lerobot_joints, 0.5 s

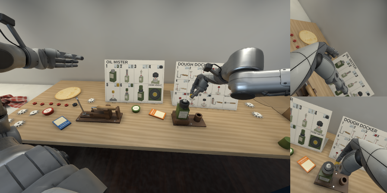R joints 113 48 -101 115 73 -38 90, 615 66 194, -12 28 -95, 93 37 0, 1, tips 17 39 134, 17 64 135, 7 48 68, -11 47 60. L joints -11 65 79 126 -108 97 -67, 377 545 358, 91 -32 -25, -24 -92 32, 104, tips 9 10 133, 25 -112 135, 6 -113 135, -11 -113 131. Torso joints 640. Base. Camera 129 47 494, 69 42 -59, 52 -86 0
{"right_j1.pos": 113.5, "right_j2.pos": 48.0, "right_j3.pos": -101.1, "right_j4.pos": 115.3, "right_j5.pos": 72.8, "right_j6.pos": -38.3, "right_j7.pos": 90.0, "right_grip.pos": 1, "right_thumb_x.pos": 16.6, "right_thumb_y.pos": 38.7, "right_thumb_z.pos": 134.1, "right_index_x.pos": 16.9, "right_index_y.pos": 64.3, "right_index_z.pos": 135.1, "right_middle_x.pos": 7.2, "right_middle_y.pos": 48.5, "right_middle_z.pos": 68.0, "right_ring_x.pos": -10.9, "right_ring_y.pos": 46.8, "right_ring_z.pos": 60.3, "left_j1.pos": -10.7, "left_j2.pos": 64.8, "left_j3.pos": 78.7, "left_j4.pos": 126.3, "left_j5.pos": -108.1, "left_j6.pos": 96.5, "left_j7.pos": -66.9, "left_grip.pos": 100, "left_thumb_x.pos": 8.8, "left_thumb_y.pos": 9.9, "left_thumb_z.pos": 133.1, "left_index_x.pos": 24.9, "left_index_y.pos": -112.5, "left_index_z.pos": 134.8, "left_middle_x.pos": 6.5, "left_middle_y.pos": -112.5, "left_middle_z.pos": 135.3, "left_ring_x.pos": -11.4, "left_ring_y.pos": -113.3, "left_ring_z.pos": 131.3, "t1.pos": 639.7, "forward.pos": 0.0, "left.pos": 0.0, "turn_left.pos": 0.0}

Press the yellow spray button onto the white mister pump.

{"right_j1.pos": 112.8, "right_j2.pos": 45.5, "right_j3.pos": -100.2, "right_j4.pos": 115.8, "right_j5.pos": 69.5, "right_j6.pos": -39.8, "right_j7.pos": 94.3, "right_grip.pos": 0, "right_thumb_x.pos": 18.4, "right_thumb_y.pos": 55.5, "right_thumb_z.pos": 128.4, "right_index_x.pos": 19.7, "right_index_y.pos": 47.7, "right_index_z.pos": 129.4, "right_middle_x.pos": 7.1, "right_middle_y.pos": 48.5, "right_middle_z.pos": 67.9, "right_ring_x.pos": -10.8, "right_ring_y.pos": 46.8, "right_ring_z.pos": 60.3, "left_j1.pos": -10.7, "left_j2.pos": 64.8, "left_j3.pos": 78.7, "left_j4.pos": 126.3, "left_j5.pos": -108.1, "left_j6.pos": 96.5, "left_j7.pos": -66.8, "left_grip.pos": 100, "left_thumb_x.pos": 8.8, "left_thumb_y.pos": 9.9, "left_thumb_z.pos": 133.1, "left_index_x.pos": 24.9, "left_index_y.pos": -112.5, "left_index_z.pos": 134.8, "left_middle_x.pos": 6.5, "left_middle_y.pos": -112.5, "left_middle_z.pos": 135.3, "left_ring_x.pos": -11.4, "left_ring_y.pos": -113.3, "left_ring_z.pos": 131.3, "t1.pos": 639.7, "forward.pos": 0.0, "left.pos": 0.2, "turn_left.pos": 0.0}
